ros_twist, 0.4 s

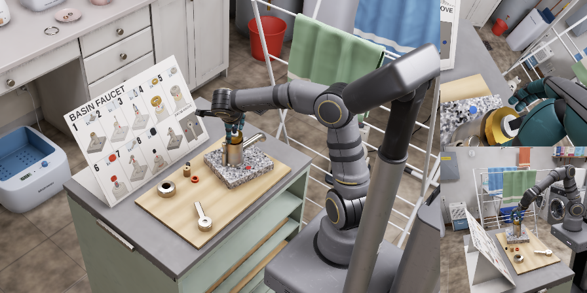R 490 -62 149, -1 1 -100, 31 -95 -1, 58, tips 13 4 104, 20 74 105, 5 74 105. Base. Camera -319 912 1212, 50 -56 -66, -75 -66 0

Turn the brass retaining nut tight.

twist: {linear: {x: -0.002, y: 0.005, z: 0.000}, angular: {x: 0.02, y: 0.01, z: 1.60}}
gripper: {position: 0.056}
thumb: {thumb_x: 0.000, thumb_y: 0.000, thumb_z: 0.000}
index: {index_x: 0.000, index_y: 0.000, index_z: 0.000}
middle: {middle_x: 0.000, middle_y: 0.000, middle_z: 0.000}
cmd_vel: {linear: {x: 0.000, y: 0.000}, angular: {z: 0.000}}
